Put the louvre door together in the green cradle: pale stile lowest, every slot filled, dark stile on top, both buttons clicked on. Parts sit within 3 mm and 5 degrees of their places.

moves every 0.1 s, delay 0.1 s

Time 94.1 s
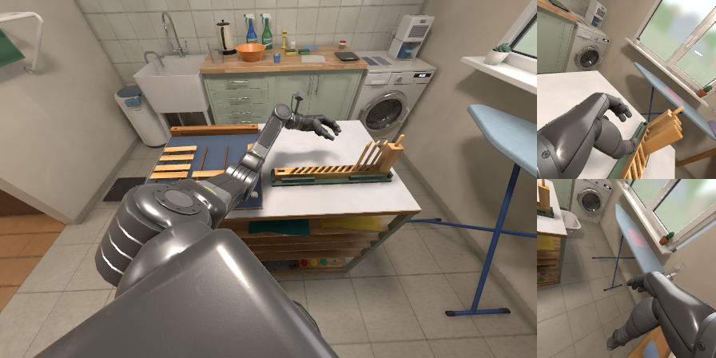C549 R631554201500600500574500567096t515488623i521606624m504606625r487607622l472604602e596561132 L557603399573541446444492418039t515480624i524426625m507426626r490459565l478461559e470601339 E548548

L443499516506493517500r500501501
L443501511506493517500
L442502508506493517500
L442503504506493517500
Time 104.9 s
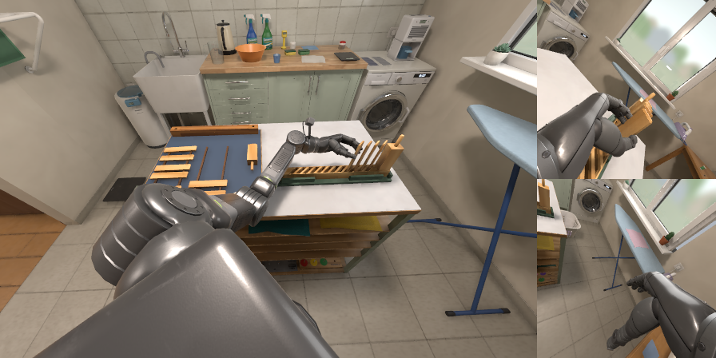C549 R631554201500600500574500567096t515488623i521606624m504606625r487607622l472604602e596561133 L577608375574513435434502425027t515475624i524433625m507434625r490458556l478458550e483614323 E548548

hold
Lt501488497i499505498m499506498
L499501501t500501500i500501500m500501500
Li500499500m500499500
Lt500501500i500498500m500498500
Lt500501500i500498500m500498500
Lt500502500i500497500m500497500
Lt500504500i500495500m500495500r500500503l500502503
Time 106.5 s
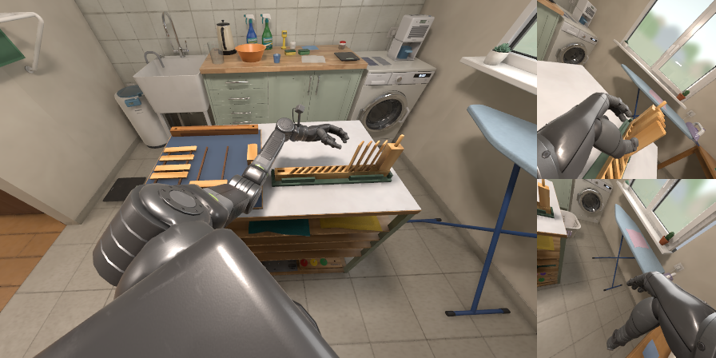C549 R631554201500600500574500567096t515488623i521606624m504606625r487607622l472604602e596561132 L563604390575527440438497421039t515480624i524426625m507426626r490460566l478460558e474606334 E548548

L449493526506493517500
L447496518506493517500
L445497513506493517500
L443500507506493517500
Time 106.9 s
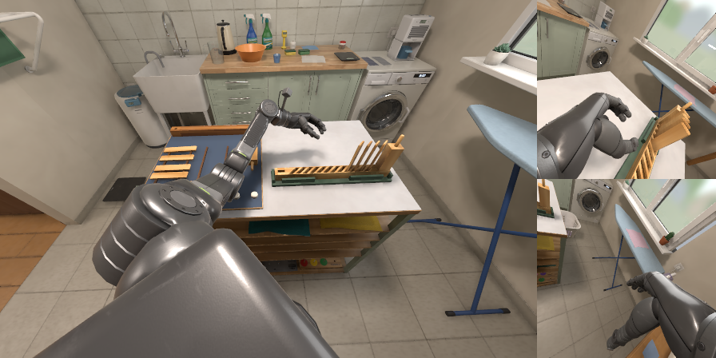C549 R631554201500600500574500567096t515488623i521606624m504606625r487607622l472604602e596561132 L542603400572549451448490415039t515480624i523426625m507426626r490460566l478460559e458602338 E548548

L443502504506493517500
L443503500506493517500
L445504496505494517500
L445506492506494517500
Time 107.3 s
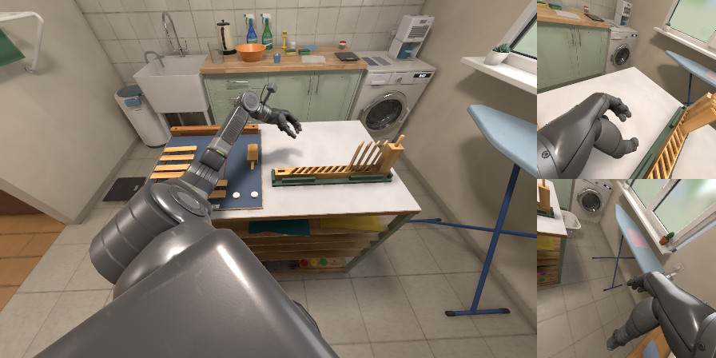C549 R631554201500600500574500567096t515488623i521606624m504606625r487607622l472604602e596561132 L520604402563568463460487409039t515480624i523426625m507426626r490460566l478460559e440599336 E548548

L445507490506493517500e459495483
L447508487506493517500e463497480
L447508485505493517500
L448510483505493517500
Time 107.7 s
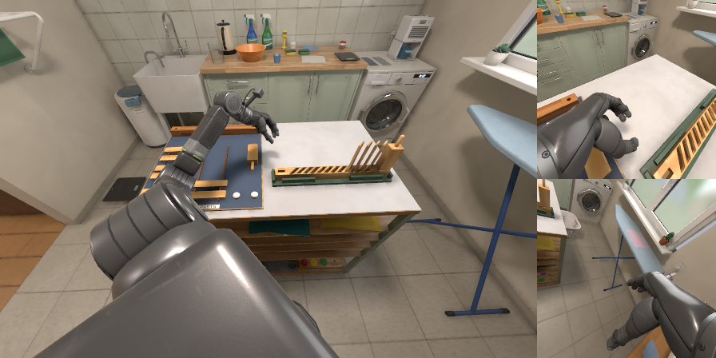C549 R631554201500600500574500567096t515488623i521606624m504606625r487607622l472604602e597561132 L497608398548584474472487405039t515480624i523426625m507426626r490460566l478460559e425598328 E548548

L449511481505493517500
L450513479505494517500
L451513477506494517500
L452515474506493518500
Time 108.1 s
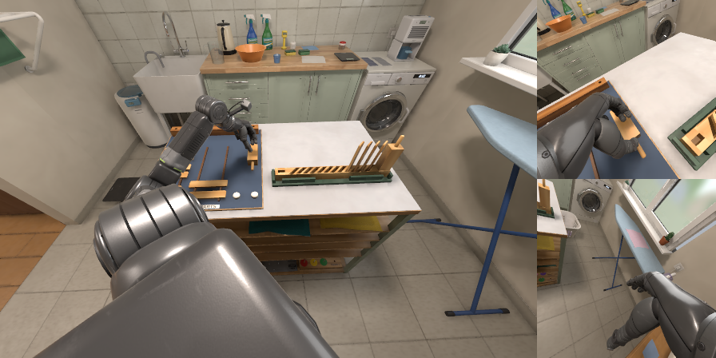C549 R631554201500600500574500567096t515488623i521606624m504606625r487607622l472604602e597561133 L476613391529594485484490402039t515480624i523426625m507426626r490460566l478460559e414599316 E548548

L454516472505493518500
L456517469505493518500
L459518466505493517500
L464519463505493517500
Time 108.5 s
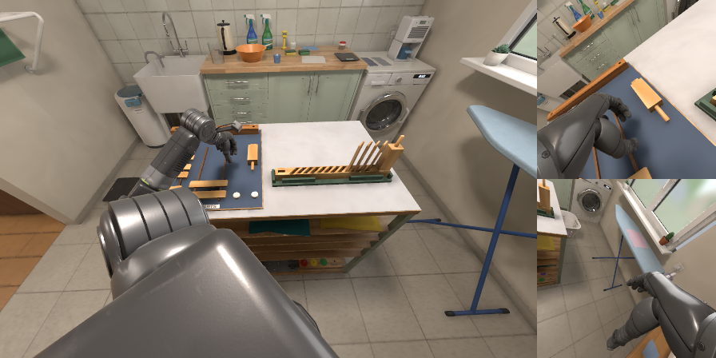C549 R631554201500600500574500567096t515488623i521606624m504606625r487607622l472604602e597561133 L457619380507600496495496400039t515480624i523426625m507426626r490460566l478460559e407603300 E548548

L470519462504494515500
L479516468503496510500
L488512476
L495507487
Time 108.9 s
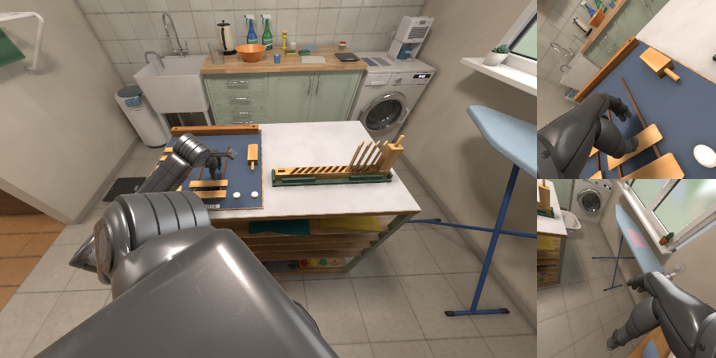C549 R631554201500600500574500567096t515488623i521606624m504606625r487607622l472604602e597561133 L446626366490600501503502400039t515480624i523426625m507426626r490460566l478460559e404605283 E548548

hold
hold
hold
hold
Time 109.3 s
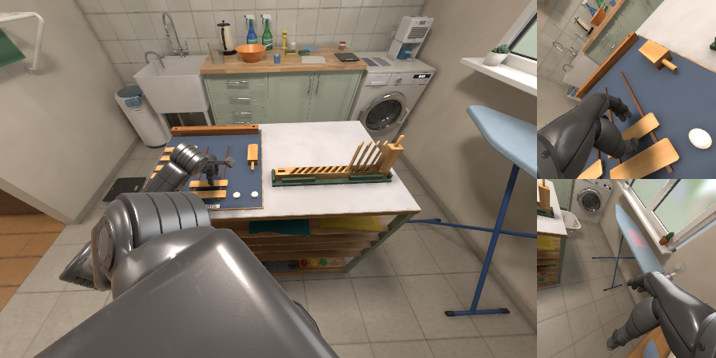C549 R631555201500600500574500567096t515488623i521606624m504606625r487607622l472604602e597561133 L445627364490599501503502400039t515480624i523426625m507426626r490460566l478460559e403605282 E548548

hold
hold
L502500501
hold
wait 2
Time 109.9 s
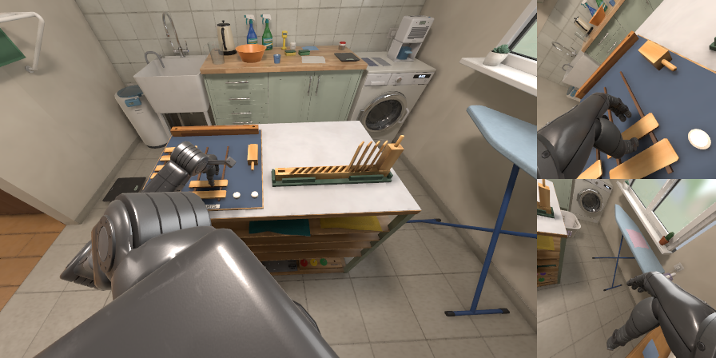C549 R631555201500600500574500567096t515488623i521606624m504606625r487607622l472604602e597561133 L445627364490600501503501400039t515480624i523426625m507426626r490460566l478460559e404605282 E548548

L501507501
L501514501e500501495
L500517501
L500515500
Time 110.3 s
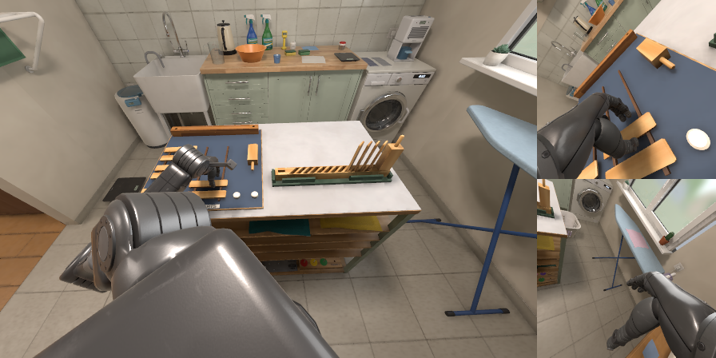C549 R631554201500600500574500567096t515488623i521606624m504606625r487607622l472604602e597561133 L445631364490600501503501400039t515480624i523426625m507426626r490460566l478460559e404605280 E548548

L500509500
L501504500
hold
hold
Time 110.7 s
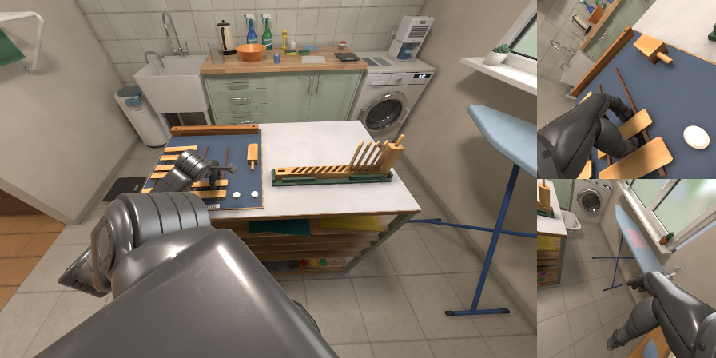C549 R631554201500600500574500567096t515488623i521606624m504606625r487607622l472604602e597561133 L445633364490600501503501400039t515480624i523426625m507426626r490460566l478460559e404606279 E548548

hold
Lt500495500i500504500m499506499
hold
Lt500495500i500504500m500506500
Lt500496500i500504500m500505500
Lt500501500i500504500m500499500
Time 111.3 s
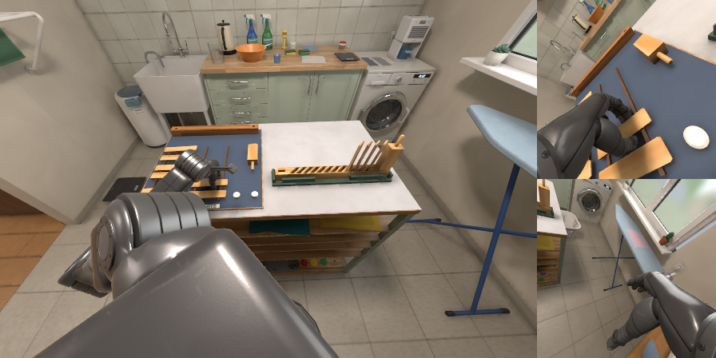C549 R631554201500600500574500567096t515488623i521606624m504606625r487607622l472604602e597561133 L445633364490600501503501400030t515476625i523430625m506432626r490460566l478460559e404606279 E548548

Li500505500
Lt500493499i500501500m500504499
Lt501483496i500504499m500509498r500500497l501500498
Lt502475493i499508497m500512496
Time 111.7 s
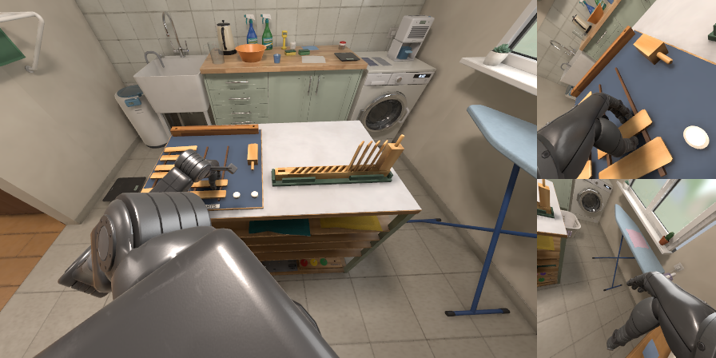C549 R631554201500600500574500567096t515488623i521606624m504606625r487607622l472604602e597561133 L445633364490600501503501400029t515476625i524432626m506432625r490460566l478460559e404606279 E548548

Lt502476493i499510497m499512496r500500497l501499497
L501495502i499511497m499513495r500500497
L503486502499500499500t502477493r500500497l500500498
L512478504498502495500r500500497l500500498
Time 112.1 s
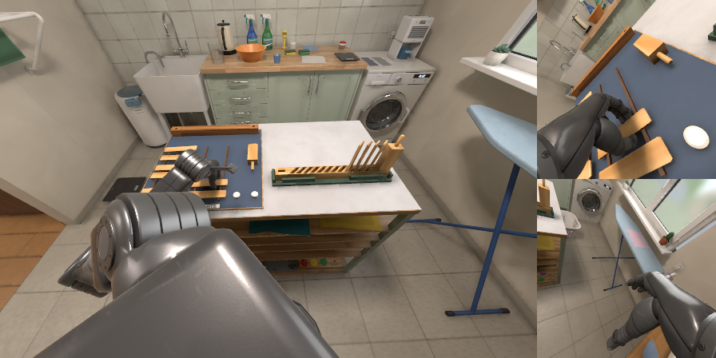C549 R631554201500600500574500567096t515488623i521606624m504606625r487607622l472604602e597561133 L445632364490600501503501400027t516474624i524433625m506433625r490460562l479460556e404606281 E548548

L526475507496504490500r500500497l500500498
L537475511494506485500
L543476513493507483500r500499497l500499498
L545477514493508482500
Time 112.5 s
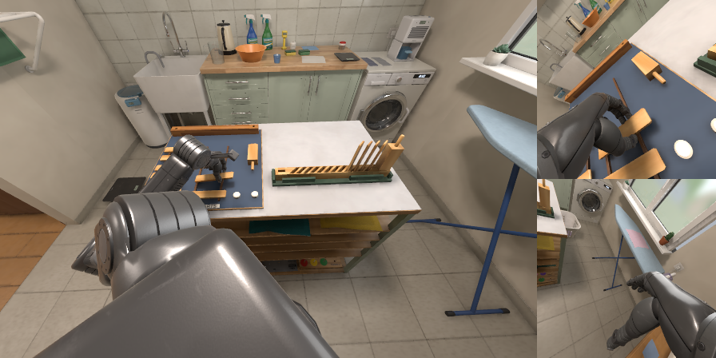C549 R631554201500600500574500567096t515488623i521606624m504606625r487607622l472604602e597561133 L457623367505600495497495400027t516474624i524433625m506433625r490460559l479460554e407606293 E548548

L545479513493508482500e513499534
L546481513493508481500r500499499l500499498e515498533
L547482514493507481500
L547483514494507482500
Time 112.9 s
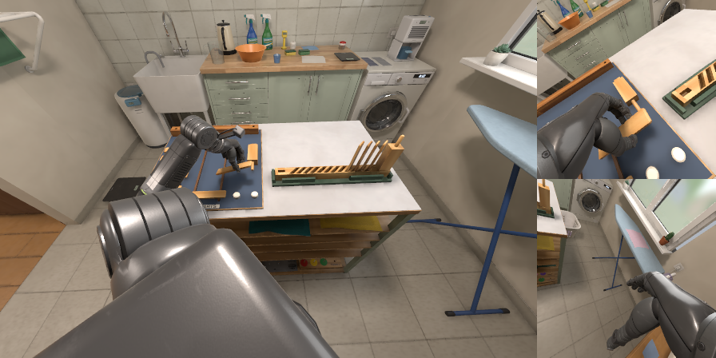C549 R631554201500600500574500567096t515488623i521606624m504606625r487607622l472604602e597561133 L475615371528594484484488402027t516474624i524433625m506433625r490459557l478458551e413606306 E548548

L547483514494507482500r499499499
L547484513493507482500
L547485513493507482500
L548486513494507482500
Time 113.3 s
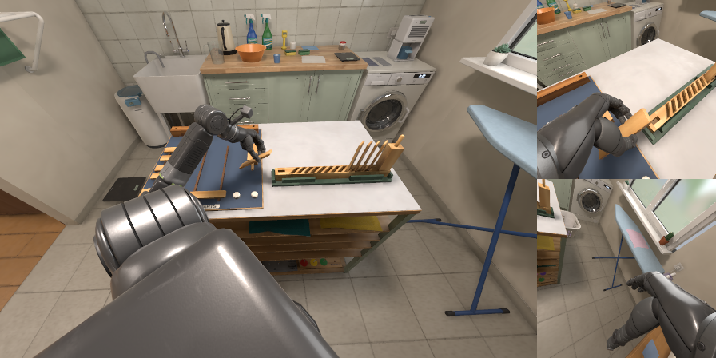C549 R631554201500600500574500567096t515488623i521606624m504606625r487607622l472604602e597561133 L495608375548583471471484406027t516474624i524433625m506433625r490458556l478458551e422606317 E548548

L549488512494507481500
L549489511494508481500
L550490510493507482500
L551490510493507482500
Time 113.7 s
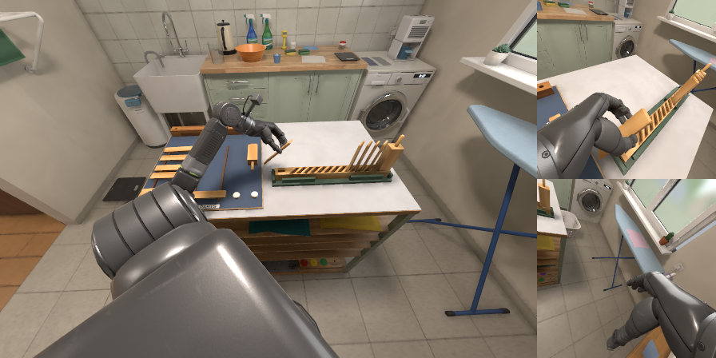C549 R631554201500600500574500567096t515488623i521606624m504606625r487607622l472604602e597561133 L515602379563566458457485411027t516474624i524433625m506433625r490458556l478458551e434608325 E548548

L551492508493507482500
L552493507494507481500
L552494505494507482500
L553496503494507482500
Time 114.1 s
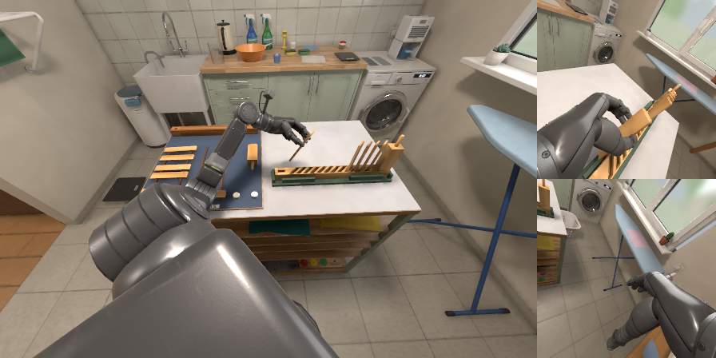C549 R631554201500600500574500567096t515488623i521606624m504606625r487607622l472604602e596561132 L535598382572544446445489417026t516474624i524433625m506433625r490458556l478458551e451610329 E548548

L553498501493507482500
L552502496493507482500
L552505492494506483500
L544507488495505487500
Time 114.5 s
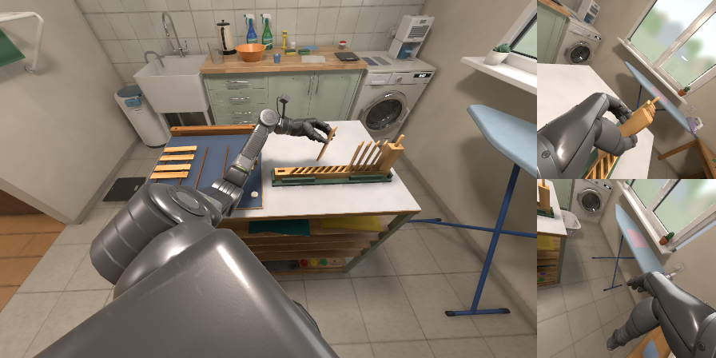C549 R631554201500600500574500567096t515488623i521606624m504606625r487607622l472604602e596561132 L556597381573520435434496425026t516474624i524433625m506433625r490458556l478458551e471612329 E548548

L533508486497503492500
L518506489
L507503495
hold
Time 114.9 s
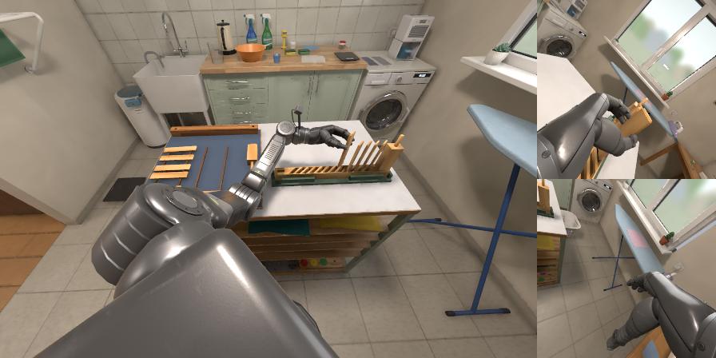C549 R631555201500600500574500567096t515488623i521606624m504606625r487607622l472604602e596561133 L568599376572511432431500427026t516474624i524433625m506433625r490458556l478458551e477613326 E548548

hold
hold
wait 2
L498500500
hold
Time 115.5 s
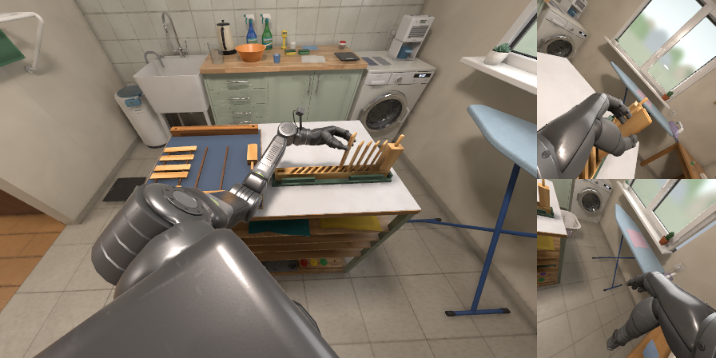C549 R631554201500600500574500567096t515488623i521606624m504606625r487607622l472604602e596561133 L568599376573511432432500427026t516474624i524433625m506433625r490458556l478458551e478614326 E548548

L498499501
hold
hold
hold
L501500499501499499500
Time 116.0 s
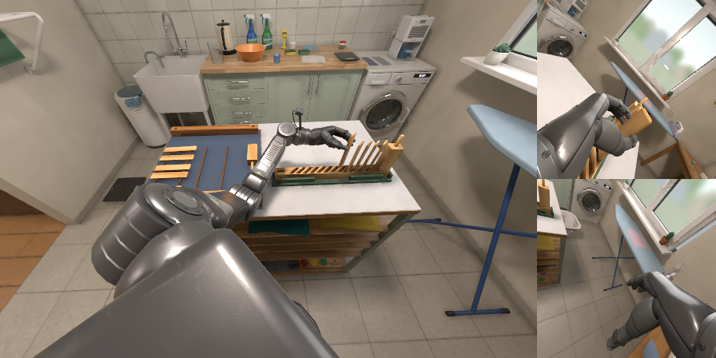C549 R631554201500600500574500567096t515488623i521606624m504606625r487607622l472604602e596561133 L568599376573511432432500427026t516474624i524433625m506433625r490458556l478458551e477614326 E548548

L504500497502499500500
L505500496503499500500
L504500497
L502503498501499500500
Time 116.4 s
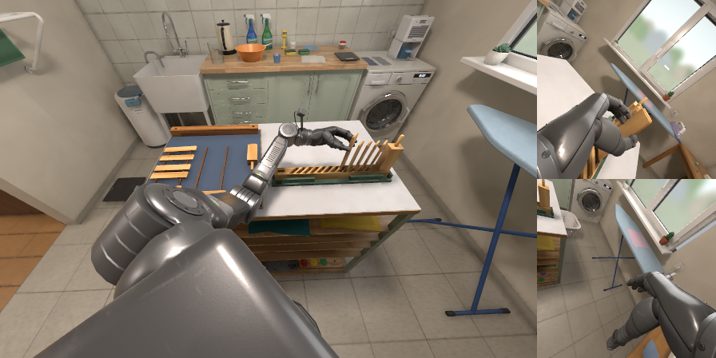C549 R631554201500600500574500567096t515488623i521606624m504606625r487607622l472604602e596561133 L569599375573513433433503426026t516474624i524433625m506433625r490458556l478458551e478614325 E548548

L501505499
L500510500
L500514500
L499516501
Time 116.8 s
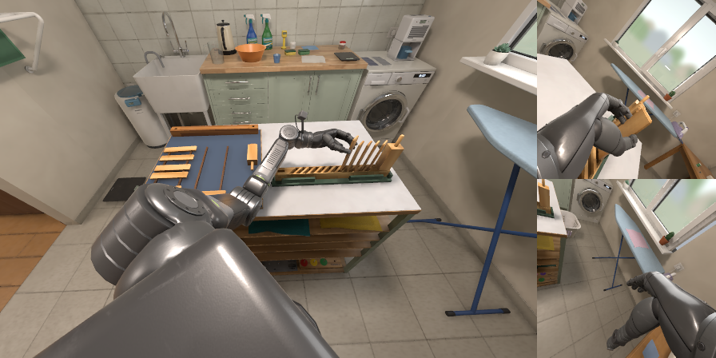C549 R631554201500600500574500567096t515488623i521606624m504606625r487607622l472604602e596561133 L570603374574513434433503426026t516474624i524433625m506433625r490458556l478458551e478615324 E548548

L499514501
L499510501
hold
hold
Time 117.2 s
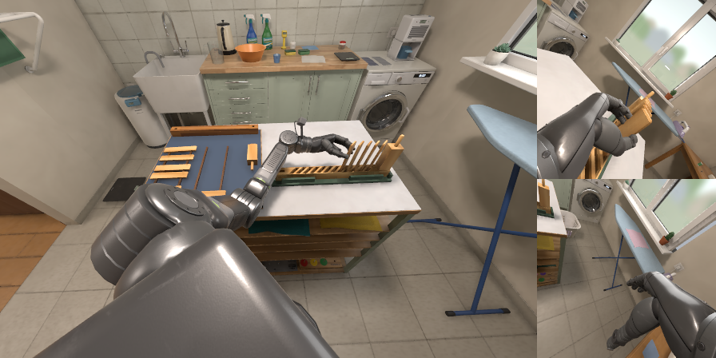C549 R631554201500600500574500567096t515488623i521606624m504606625r487607622l472604602e596561133 L570607374574513434433503426026t516474624i524433625m506433625r490458556l478458551e478616323 E548548

hold
Lt501488498i499506499m500507498
L499501500t500501500i500501500m500501500
Li500499500m500499500
Lt500501500i500498500m500498500
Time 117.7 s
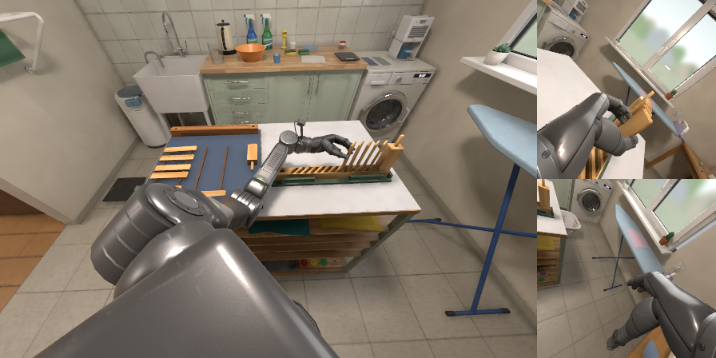C549 R631554201500600500574500567096t515488623i521606624m504606625r487607622l472604602e596561133 L570608374574513434433503426030t516477625i524431625m506432626r490458556l478458551e478616323 E548548

Lt500501500i500497500m500498500
Lt500502500i500497500m500497500
Lt499504500i500496500m500495500r500500503l500502503
L498499502t499503500r500501503l500501503
L492497508r500502507l501502506
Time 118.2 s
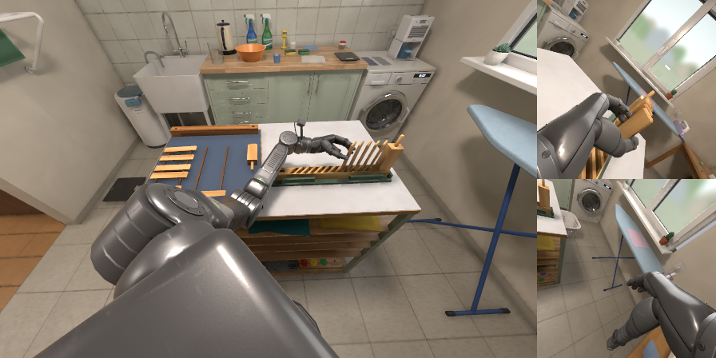C549 R631554201500600500574500567096t515488623i521606624m504606625r487607622l472604602e596561133 L570608374574513434433503426038t516480625i524427625m506427626r490458558l478459553e478616323 E548548

L484495516501500501500r500501505l501501504
L478492530502498504500r500500504l500500503
L475490541502497507500r500500502l500500502
L472490547503495510500r500500502
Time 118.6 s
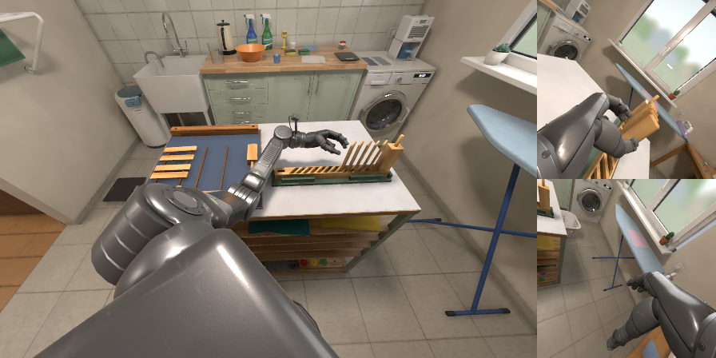C549 R631554201500600500574500567096t515488623i521606624m504606625r487607622l472604602e596561133 L562606385574518436434501424039t515480625i524426625m506426626r490459564l478460557e475611330 E548548

L469491547503495511500r500500502
L465491545504494512500r500500502l501500501
L460492543504494513500
L456494536504494513500
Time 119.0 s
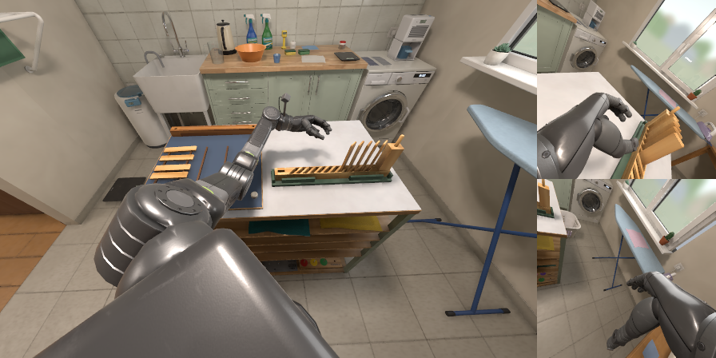C549 R631554201500600500574500567096t515488623i521606624m504606625r487607622l472604602e596561132 L549603403575533443441494420039t515480625i524426625m506426626r490460566l479460559e470599340 E548548

L452496532504494512500l500501501
L449497526504494512500
L447498521504494512500
L445499516504495513500
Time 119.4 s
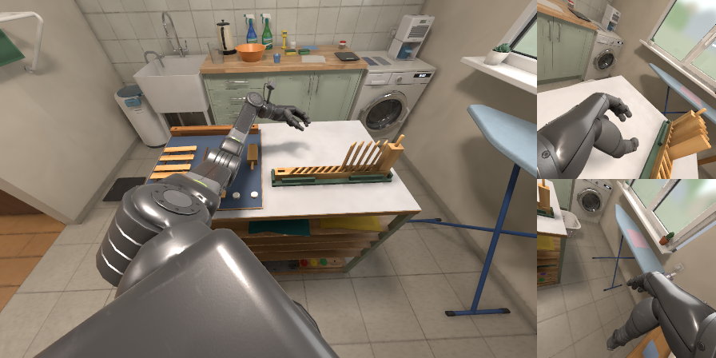C549 R631554201500600500574500567096t515488623i521606624m504606625r487607622l472604602e596561132 L529603414572548451449490415039t515480625i524426625m506426626r490460566l478461560e460593344 E548548

L444501512504495513500
L443501508504494513500
L444502504504494512500
L444503500504495512500
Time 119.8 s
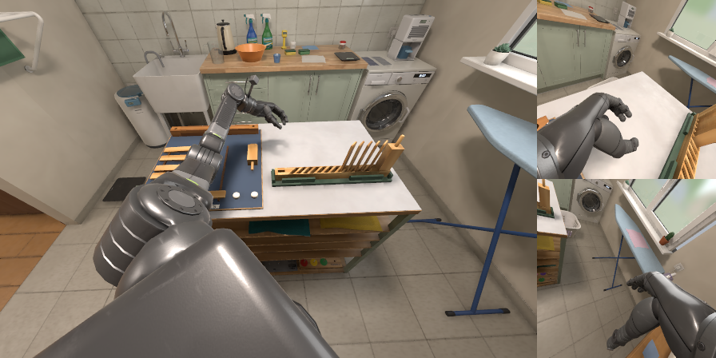C549 R631554201500600500574500567096t515488623i521606624m504606625r487607622l472604602e596561132 L507604418566563459458486410039t515480625i524426625m506426626r490460566l478461560e446590343 E548548

L443504497504495512500
L443504494503494513500
L445504492503494513500
L446505489504495513500
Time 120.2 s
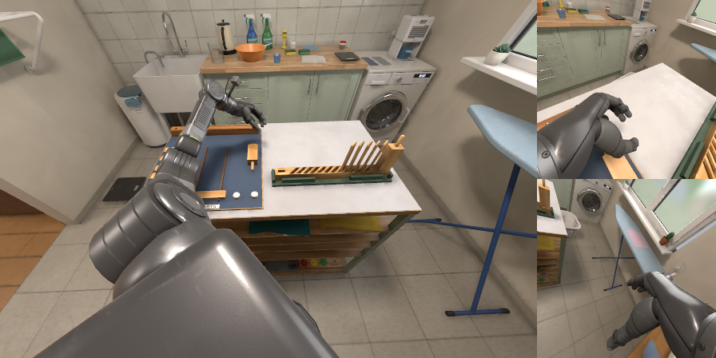C549 R631554201500600500574500567096t515488623i521606624m504606625r487607622l472604602e597561132 L484606417557575468468485406039t515480625i524426625m506426626r490460566l478461560e430589338 E548548

L447506486504495512500
L446507484503495512500
L447508482503495513500
L448509480503495513500
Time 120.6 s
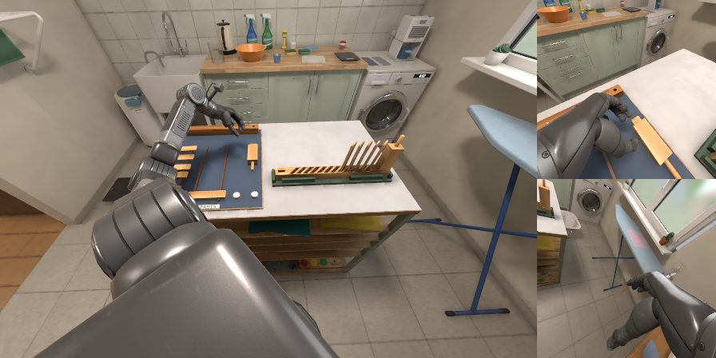C549 R631554201500600500574500567096t515488623i521606624m504606625r487607622l472604602e597561132 L462609412546586476478485404039t515480625i524426625m506426626r490460566l478461560e418590328 E548548

L449509477503494513500
L451509475503494513500
L451510473504495513500
L453511471504495513500
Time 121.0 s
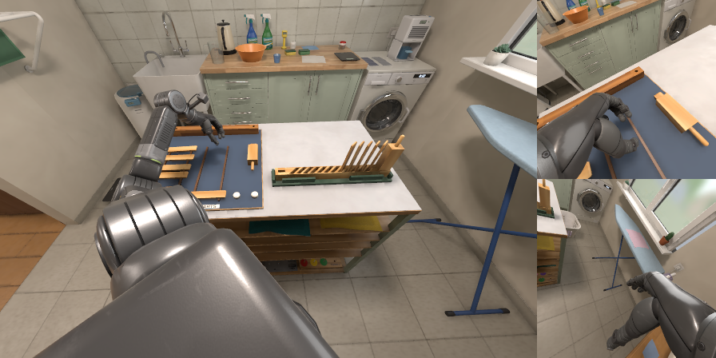C549 R631554201500600500574500567096t515488623i521606624m504606625r487607622l472604602e597561133 L441613402532594485488488401039t515480625i524426625m506426626r490460566l478461560e410596316 E548548

L455511469503495512500
L457512467503494512500
L458512464503494513500
L460512461503494513500
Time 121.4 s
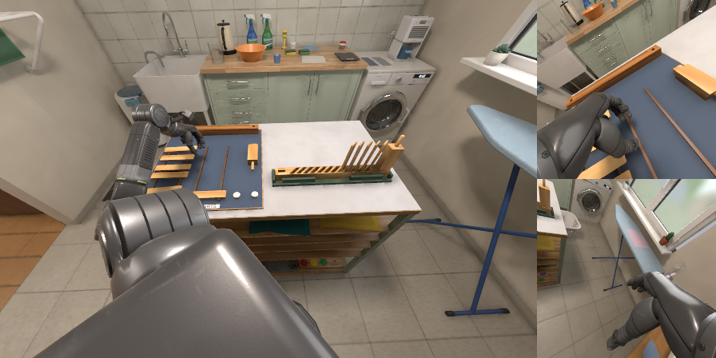C549 R631554201500600500574500567096t515488623i521606624m504606625r487607622l472604602e597561133 L422618390517598492498492400039t515480625i524426625m506426626r490460566l478461560e406602300 E548548

L464512459503495512500
L468512457503495512500
L471513454503495513500
L476513452503495512500
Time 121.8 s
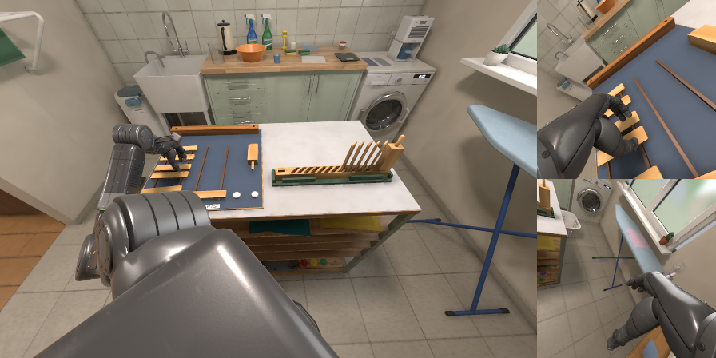C549 R631554201500600500574500567096t515488623i521606624m504606625r487607622l472604602e597561133 L408623373500600498506498400039t515480625i524426625m506426626r490460566l478461560e405607280 E548548

L481512452502495510500
L488509461501497507500
L493506472
L497503487500499501500
